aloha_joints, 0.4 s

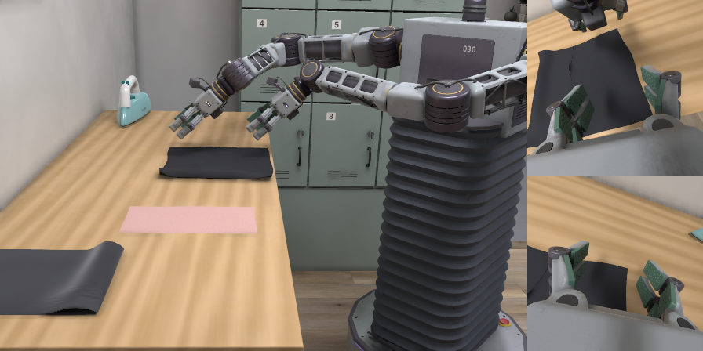R joints 60 80 -66 106 36 -75 -99, 620 -586 957, 51 -54 -67, -73 -68 0, 88. L joints 74 -20 -87 75 -144 62 55, 471 -426 960, 50 -55 -66, -73 -68 1, 88. Torso joints 304. Camera 1660 708 1379, -70 -64 -33, -68 73 2
[1.295, -0.349, -1.511, 1.311, -2.522, 1.089, 0.965, 0.78, 1.050, 1.392, -1.148, 1.850, 0.630, -1.302, -1.733, 0.79, 0.304]

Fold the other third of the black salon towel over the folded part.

[1.294, -0.353, -1.519, 1.307, -2.523, 1.083, 0.970, 0.78, 1.047, 1.395, -1.149, 1.848, 0.632, -1.298, -1.732, 0.79, 0.304]
